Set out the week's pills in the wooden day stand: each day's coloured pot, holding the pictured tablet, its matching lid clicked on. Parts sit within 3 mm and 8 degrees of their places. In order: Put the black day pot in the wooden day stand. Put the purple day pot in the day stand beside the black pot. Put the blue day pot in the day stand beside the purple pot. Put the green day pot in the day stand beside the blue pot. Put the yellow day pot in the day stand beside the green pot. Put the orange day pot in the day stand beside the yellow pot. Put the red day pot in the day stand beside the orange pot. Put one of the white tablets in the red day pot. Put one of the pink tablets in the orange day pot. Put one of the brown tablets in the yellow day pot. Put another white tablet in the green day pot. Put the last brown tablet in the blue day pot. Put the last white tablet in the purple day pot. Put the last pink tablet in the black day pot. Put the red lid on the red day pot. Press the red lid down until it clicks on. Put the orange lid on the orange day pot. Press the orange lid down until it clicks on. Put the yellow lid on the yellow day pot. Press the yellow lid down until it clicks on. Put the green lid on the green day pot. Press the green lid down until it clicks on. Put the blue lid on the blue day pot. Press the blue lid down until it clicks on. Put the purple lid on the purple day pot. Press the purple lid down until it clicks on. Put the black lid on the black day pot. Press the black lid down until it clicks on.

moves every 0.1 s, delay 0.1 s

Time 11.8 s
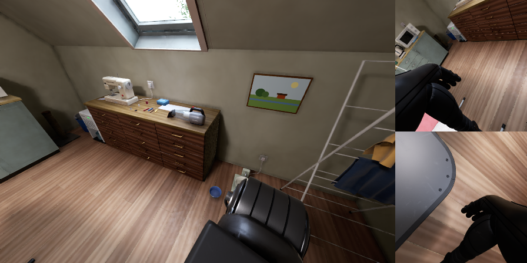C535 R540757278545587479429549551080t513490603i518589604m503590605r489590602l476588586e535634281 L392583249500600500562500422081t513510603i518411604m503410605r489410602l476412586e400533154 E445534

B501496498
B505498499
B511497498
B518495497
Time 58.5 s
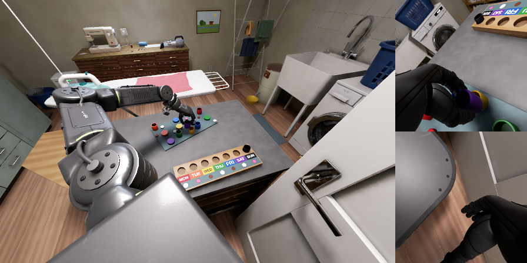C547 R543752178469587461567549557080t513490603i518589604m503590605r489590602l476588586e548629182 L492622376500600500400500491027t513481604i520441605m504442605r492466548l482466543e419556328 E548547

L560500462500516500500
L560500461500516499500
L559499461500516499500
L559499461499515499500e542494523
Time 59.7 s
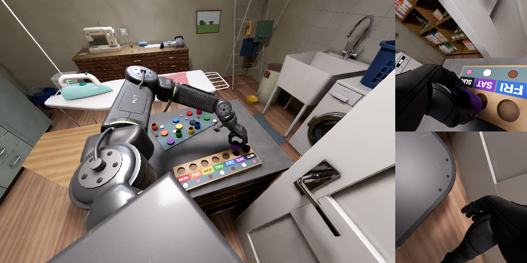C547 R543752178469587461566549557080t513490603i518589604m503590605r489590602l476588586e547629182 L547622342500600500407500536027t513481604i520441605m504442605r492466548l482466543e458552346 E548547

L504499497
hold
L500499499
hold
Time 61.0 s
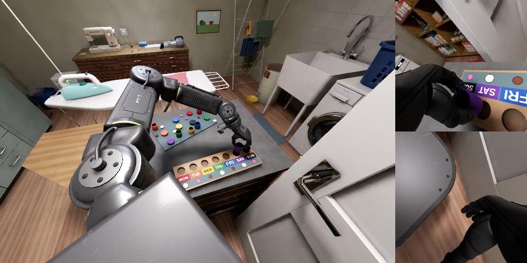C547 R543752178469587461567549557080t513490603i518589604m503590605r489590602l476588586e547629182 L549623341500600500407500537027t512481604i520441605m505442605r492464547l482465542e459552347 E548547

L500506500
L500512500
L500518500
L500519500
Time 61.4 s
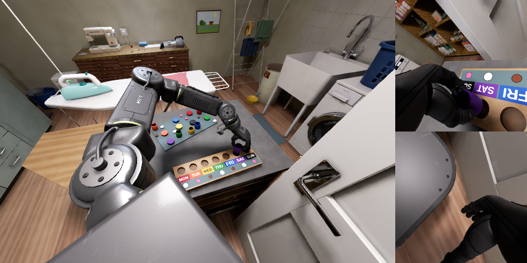C547 R543752178469587461567549557080t513490603i518589604m503590605r489590602l476588586e547629182 L549626341500600500407500537027t513481604i520441605m505442605r492464547l482465542e460553347 E548547

L499519499
L499517499
L499513499
L500510499e506502500
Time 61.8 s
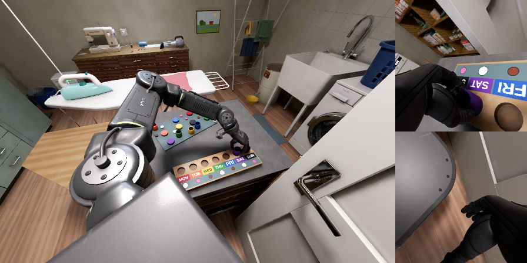C547 R543752178469587461567549557080t513490603i518589604m503590605r489590602l476588586e547629182 L549632341500600500407500537027t513481604i520441605m505442605r492464547l482465542e462556347 E548547

Re502500499 L500506499
hold
hold
hold
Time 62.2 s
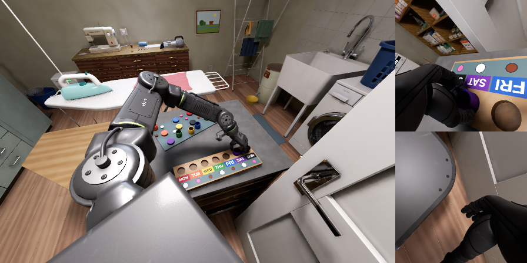C547 R543752178469587461567549557080t513490603i518589604m503590605r489590602l476588586e547629182 L549634341500600500407500537027t513481604i520441605m505442605r492464547l482465542e462556347 E548547

hold
Lt501491498i500504499m500504498
L500499499t500501500i500501500m500501500
L500498499i500499500m500499500
L500497499
L499493499t500500499i500498500m500499500
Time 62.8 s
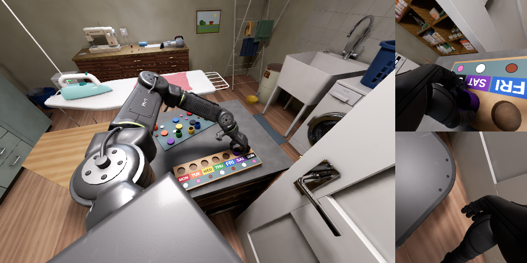C547 R543752178469587461567549557080t513490603i518589604m503590605r489590602l476588586e547629182 L549634341500600500407500537031t513483604i520440605m505441605r492464547l482465542e462556347 E548547

L499489500t500501500i500498500m500498500
L496486503t500505500i500494500m500492500r500500501l500501502
L491485508500499500500i500495500m500493500r500501503
L482487518500497500500m500496500r500503504l501502505
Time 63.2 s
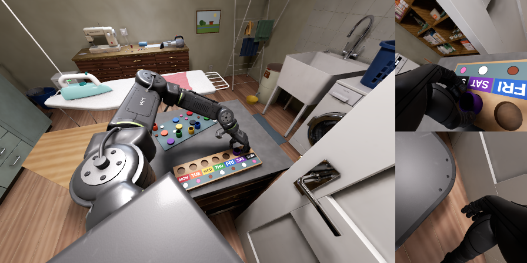C547 R543752178469587461566549557080t513490603i518589604m503590605r489590602l476588586e547629182 L548630343500600500407500537040t513487604i520435605m505434605r492465548l481466544e460555347 E548547

L472490527500495501500t500501500r500501505l500501503
L463493537500493501500
L456496543500491500500r500500503l500500501e466500492
L453498547500489500500l501500501
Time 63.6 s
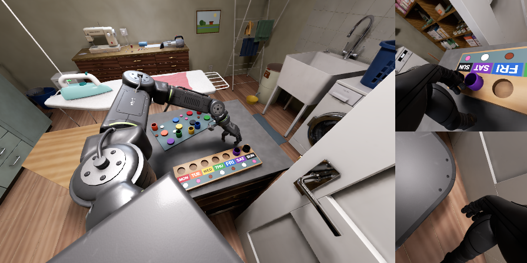C547 R543752178469587461567549557080t513490603i518589604m503590605r489590602l476588586e547629182 L536627354500600500404500529042t512488604i520434605m505433605r492466553l481467547e449555344 E548547

L452499548500489500500r500500502l501501503
L452500548500489500500l500500501
L452499548501489501500l500500502
L452499548501489501500
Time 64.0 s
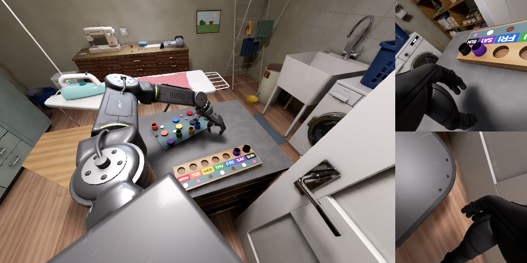C547 R543752178469587461567549557080t513490603i518589604m503590605r489590602l476588586e547629182 L520627371500600499401500516042t512488604i520434605m505434605r492466555l482467549e439556341 E548547

L454499546501489501500
L458499541500491500500
L465499534500494500500
L475499524501496500500
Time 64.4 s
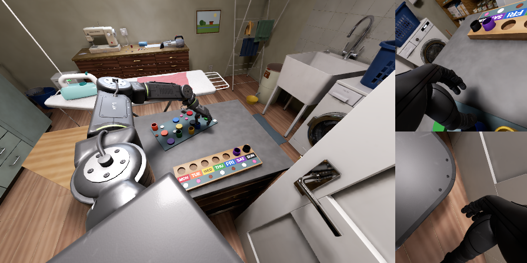C547 R543752178469587461567549557080t513490603i518589604m503590605r489590602l476588586e547629182 L504627388501600499400501505042t512488604i520434605m505434605r492466555l482467550e436557339 E548547

L484499515
L492499507
L497499502500499501500
hold
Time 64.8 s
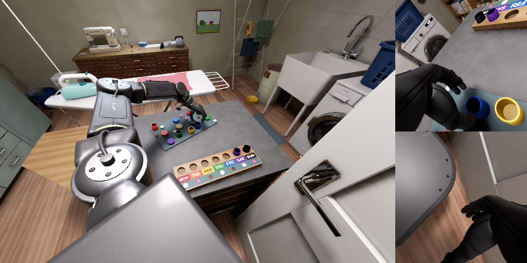C547 R543752178469587461567549557080t513490603i518589604m503590605r489590602l476588586e547629182 L501627391500600500400500503042t512488604i520434605m505434605r492466555l482467550e436557339 E548547

L500499499
hold
hold
L500505499e503498502
L500511499
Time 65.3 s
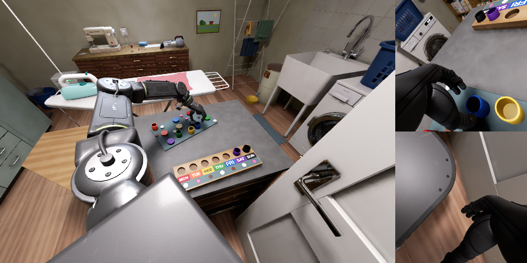C547 R543752178469587461567549557080t513490603i518589604m503590605r489590602l476588586e547629182 L501628391500600500400500503042t512488604i520434605m505434605r492466555l482467550e436557339 E548547

L500517499
L500518499
L500516499
L500511498t500497501i500503501m500503500
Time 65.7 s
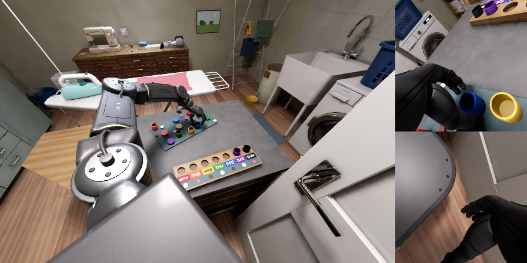C547 R543752178469587461567549557080t513490603i518589604m503590605r489590602l476588586e547629182 L501634391500600499400500503042t512488604i520434605m505434605r492466555l482467550e438558340 E548547

L500506498t500492501i500508501m500505500
L500503499t500495500i500505500m500505500
Lt500495500i500507500m500505500
Li500503500m500505500
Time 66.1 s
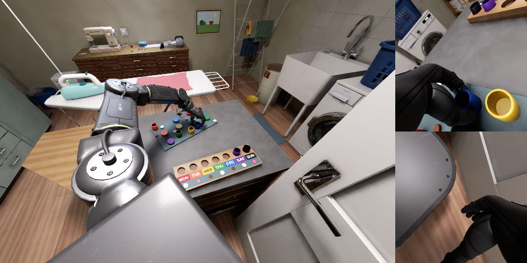C547 R543752178469587461567549557080t513490603i518589604m503590605r489590602l476588586e547629182 L501636391500600500400500503030t512483605i520440606m505439606r492466555l482467550e439559341 E548547

Lt500496499i499503499m500502499
Lt501488497i499505498m500503498r500500498l500500498
Lt502481495i499508497m500506497
Li499509498m500507498r500500497l501500498
Li499510498m500508498l501499498
L500498498r500500498
Lr500500498l500500498
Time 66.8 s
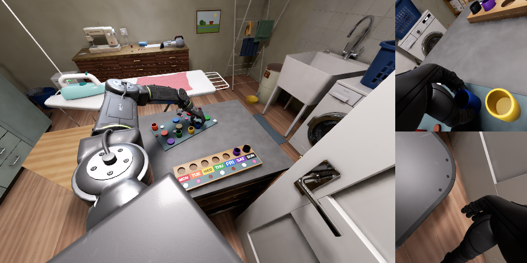C547 R543752178469587461567549557080t513490603i518589604m503590605r489590602l476588586e547629182 L501636391500600500400500503027t513481604i520441605m505440605r492466552l483466547e439559341 E548547

L501498498r500500498l500500498
hold
Lr500500498l500500498
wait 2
L500495499r499499499l500499499
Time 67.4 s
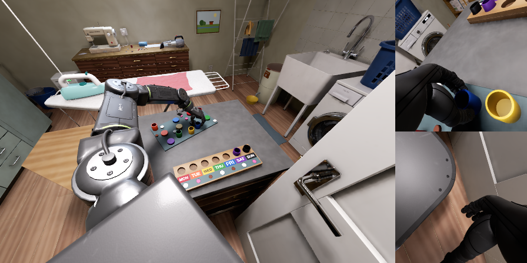C547 R543752178469587461567549557080t513490603i518589604m503590605r489590602l476588586e547629182 L501636391500600500400500503027t513481604i520441605m505440605r492466549l482466544e439559341 E548547

L500490498500501500500
L503481493500502500500
L507474487500503500500
L515471475500505500500r500499499
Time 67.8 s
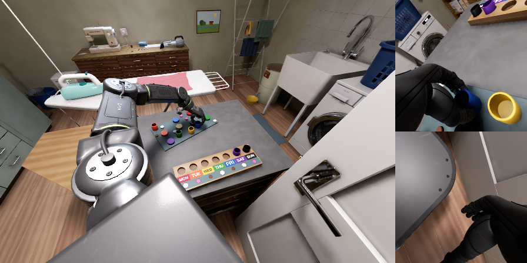C547 R543752178469587461567549557080t513490603i518589604m503590605r489590602l476588586e547629182 L501632390500600500400500504027t513481604i520441605m505440605r491465548l482465543e437557340 E548547

L522472464500507500500
L528479455500508499500
L532486450500509499500
L534493447500510500500
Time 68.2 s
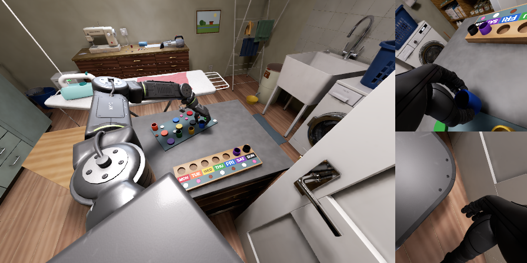C547 R543752178469587461567549557080t513490603i518589604m503590605r489590602l476588586e547629182 L509623378500600500401500512027t513481604i520441605m505440605r491464547l482465543e433555338 E548547

L535496445500511500500e507496504
Re502500499 L535498444500511500500e512496506
L535499444499511499500e515496507
L533499446499510499500
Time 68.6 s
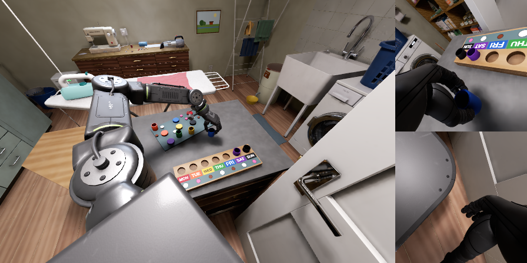C547 R543752178469587461567549557080t513490603i518589604m503590605r489590602l476588586e547629182 L521622359499600501403499525027t513481604i520441605m505440605r491464547l482465543e436554340 E548547

L532499449499509500500
L528499455499507500500
L523499462500505499500
L516499472500504499500
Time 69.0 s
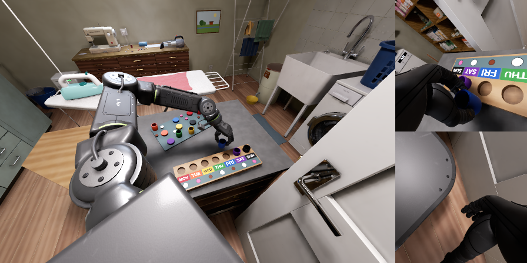C547 R543752178469587461566549557080t513490603i518589604m503590605r489590602l476588586e547629182 L532622342499600500406499534027t513481604i520441605m505440605r491464547l482465543e443554343 E548547

L510499482
L505499490
hold
hold
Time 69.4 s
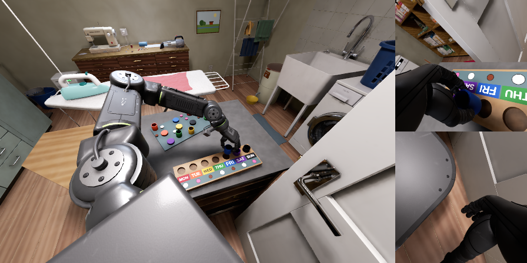C547 R543752178469587461567549557080t513490603i518589604m503590605r489590602l476588586e547629182 L536622337500600500407500537027t513481604i520441605m505440605r491464547l482465543e445554343 E548547

hold
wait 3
L499500500
hold
hold
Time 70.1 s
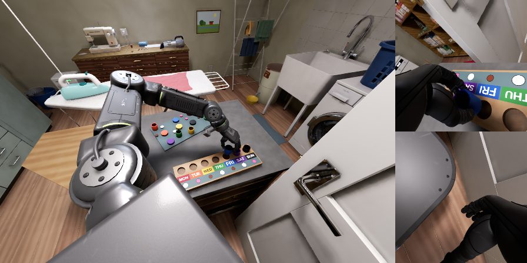C547 R543752178469587461567549557080t513490603i518589604m503590605r489590602l476588586e547629182 L536622337500600500407500537027t513481604i520441605m505440605r491464547l482465543e445554343 E548547

L500500499
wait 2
L499505498
L498512498
L498518498
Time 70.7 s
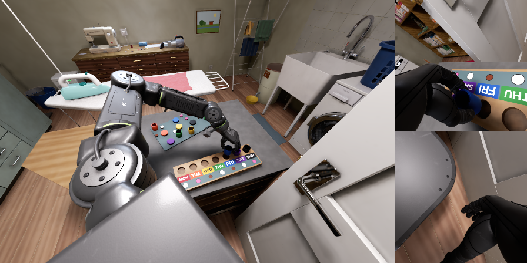C547 R543752178469587461567549557080t513490603i518589604m503590605r489590602l476588586e547629182 L535624337500600500407500537027t513481604i520441605m505440605r491464547l482465543e446554344 E548547

L499520499e507503502
L500519499
L500516499
L500513498
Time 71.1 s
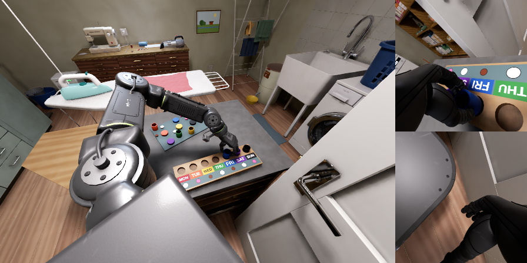C547 R543752178469587461566549557080t513490603i518589604m503590605r489590602l476588586e547629182 L535631336500600500407500537027t513481604i520441605m505440605r491464547l482465543e448556344 E548547

L499510498
L499506499
hold
L500500499
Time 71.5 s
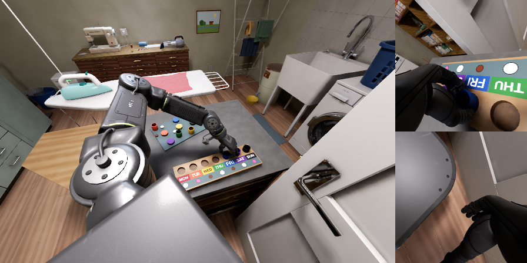C547 R543752178469587461567549557080t513490603i518589604m503590605r489590602l476588586e547629182 L535634336500600500407500537027t513481604i520441605m505440605r491464547l482465543e449557344 E548547

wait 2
Lt501491498i499505499m500504499
Lt500501500i500501500m500501500
Li500499500m500499500
Lt500501500i500498500m500498500
Lt500501500i500497500m500497500
Lt500502500
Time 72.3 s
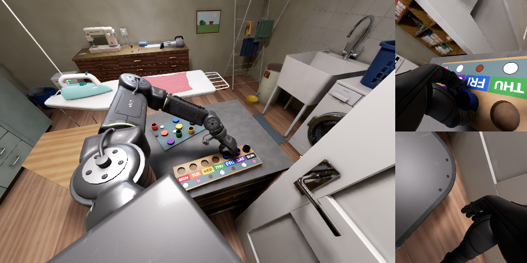C547 R543752178469587461567549557080t513490603i518589604m503590605r489590602l476588586e547629182 L535634336500600500407500537032t512483604i520439605m505438605r491464547l482465543e449557344 E548547

hold
Li500498500r500500501l500500501
L500498499r500502505l500501505
Lr500501504l500501504
L500496499t500503500i499497500m500497500l500501502
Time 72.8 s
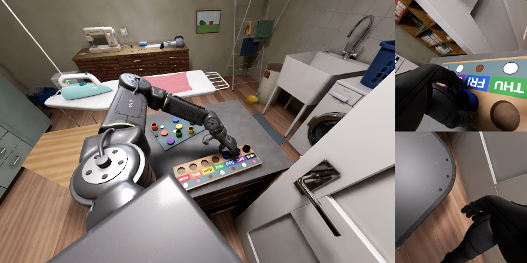C547 R543752178469587461567549557080t513490603i518589604m503590605r489590602l476588586e547629182 L535634336500600500407500537036t512485604i520436605m505437605r492466550l482466546e449557344 E548547

L500492499r500500502l500500501
L498488500m500497500l500500501
L495485502i500499500
L487485507r500500502l501500501
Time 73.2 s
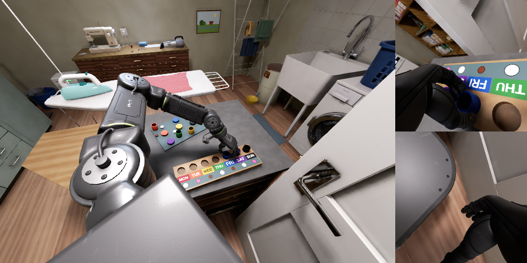C547 R543752178469587461567549557080t513490603i518589604m503590605r489590602l476588586e547629182 L535631337500600500407500537041t512487604i520434605m505434605r492466553l481467548e447556344 E548547

L477488513500499500500l501500501
L467491519r500500502
L457495525500498500500l500500501
L451497529500498501500
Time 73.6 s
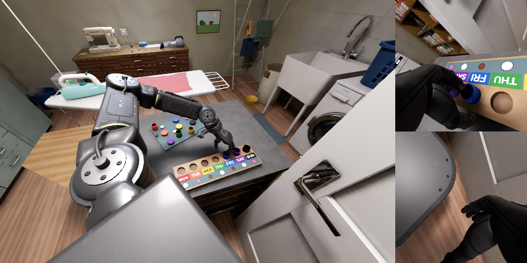C547 R543752178469587461567549557080t513490603i518589604m503590605r489590602l476588586e547629182 L527627342500600500407500536041t512488604i520434605m505433605r492466555l482467549e437556340 E548547

L447498531500498501500
L446499532500498501500
L446499532500497500500
L446500532
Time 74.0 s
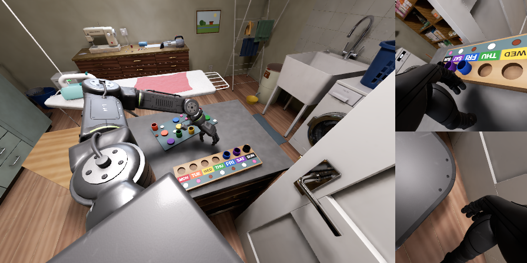C547 R543752178469587461567549557080t513490603i518589604m503590605r489590602l476588586e547629182 L509627353500600500406500534042t512488604i520434605m505433605r492466555l482467549e424556333 E548547

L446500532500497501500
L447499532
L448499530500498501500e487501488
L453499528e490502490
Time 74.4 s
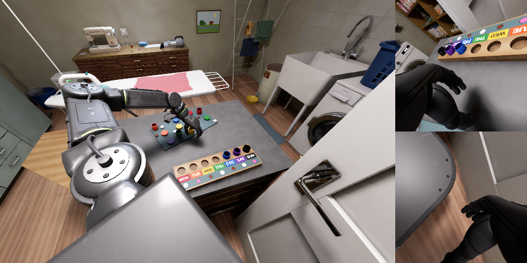C547 R543752178469587461567549557080t513490603i518589604m503590605r489590602l476588586e548629182 L490627364500600500405500531042t512488604i520434605m505433605r492466555l482467549e418555327 E548547

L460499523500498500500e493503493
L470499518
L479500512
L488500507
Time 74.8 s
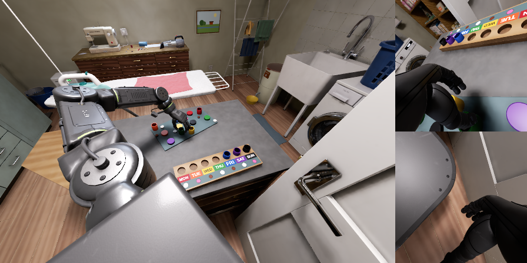C547 R543752178469587461567549557080t513490603i518589604m503590605r489590602l476588586e548629181 L476627373501600499404501529042t512488604i520434605m505433605r492466555l482467549e416556326 E548547

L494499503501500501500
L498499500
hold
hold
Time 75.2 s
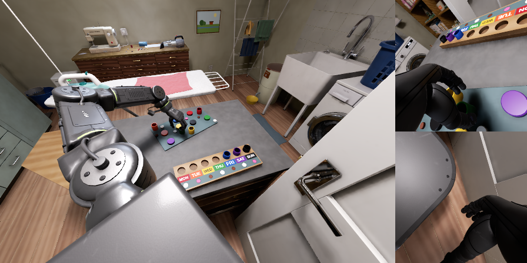C547 R543752178469587461567549557080t513490603i518589604m503590605r489590602l476588586e548629181 L474627374500600500404500529042t512488604i520434605m505433605r492466555l482467549e416556325 E548547

hold
hold
L500495499500498500500t500502500i500498500m500498500
L500490499500496500500
L497483501500493500500t500502500
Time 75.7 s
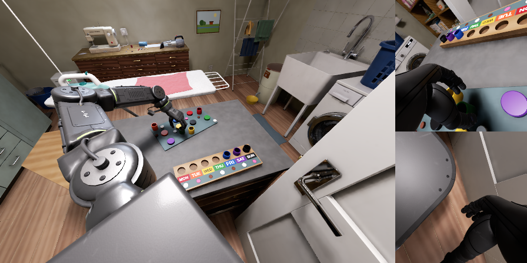C547 R543752178469587461567549557080t513490603i518589604m503590605r489590602l476588586e548629181 L474625374500600500404500527044t512489604i520432605m505432605r492466555l482467549e415556325 E548547

L494478503500490500500
L488474506500486500500
L483473509500482500500
L478476511500479500500
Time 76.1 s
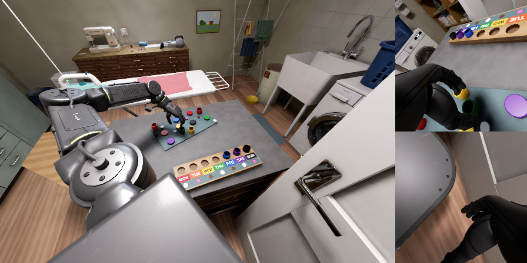C547 R543752178469587461567549557080t513490603i518589604m503590605r489590602l476588586e548629181 L470617376500600500401500512045t512490604i520432605m505432605r492466555l482467549e411555320 E548547

L475481513500478500500
L473486514500478500500e488503484
L472491515500478500500
L471494515501478500500
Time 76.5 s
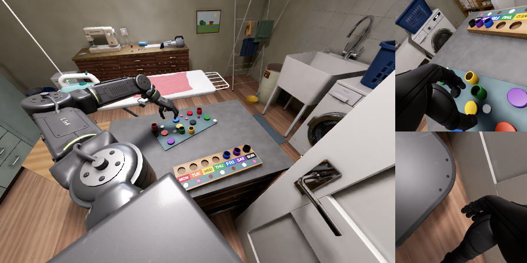C547 R543752178469587461567549557080t513490603i518589604m503590605r489590602l476588586e549629181 L460612382500600499402500482045t512490604i520432605m505432605r492466555l482467549e407556315 E548547

L470497516501478500500
L469498516501478500500
L469499516500479500500
L471500515500482500500
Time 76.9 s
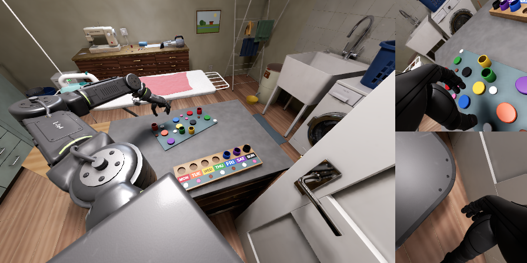C547 R543752178469587461567549557080t513490603i518589604m503590605r489590602l476588586e549629181 L450611387500600500409500459045t512490604i520432605m505432605r492466555l482467549e405556311 E548547

L474499514500485500500
L480499511501489501500
L486499508501493501500
hold
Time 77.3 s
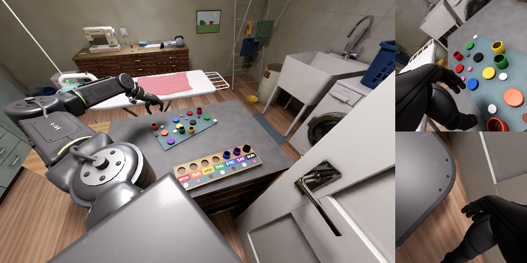C547 R543752178469587461567549557080t513490603i518589604m503590605r489590602l476588586e549629181 L443611391500600500416500446045t512490604i520432605m505432605r492466555l482467549e404555310 E548547

L497499501
L499499500500499500500
L500499499
hold
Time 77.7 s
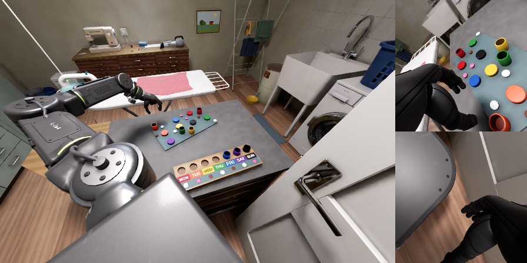C547 R543752178469587461567549557080t513490603i518589604m503590605r489590602l476588586e549629181 L442611392500600500417500445045t512490604i520432605m505432605r492466555l482467549e404555310 E548547

hold
L504499498t501497500i500501500m500501500
L509499497t501491499i500504499m500504499r500500499
L518499494t500497500i500501500m500501500r500501500
L527499491500499500500t500501500m500501500
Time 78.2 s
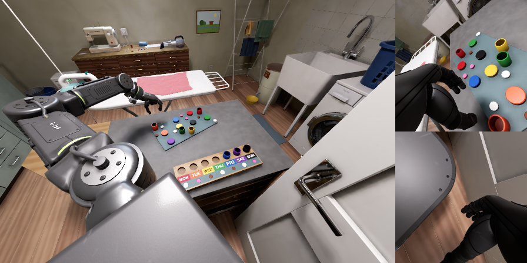C547 R543752178469587461567549557080t513490603i518589604m503590605r489590602l476588586e549629181 L443611391500600500417500445038t513485604i520434605m505434605r492466555l482467549e404555310 E548547

L537500487500498500500i500499500r500500501
L546501484500497500500
L552504482500497500500
L554509481500497499500e507498510
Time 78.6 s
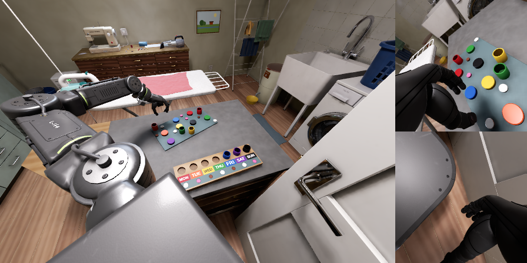C547 R543752178469587461567549557080t513490603i518589604m503590605r489590602l476588586e549629181 L456612387499600500418500443041t513487604i520433605m505434605r492466556l482467549e405552311 E548547

Re496500502 L551517482500497499500
L545524484500497499500
L534529488
L523528491500498499500
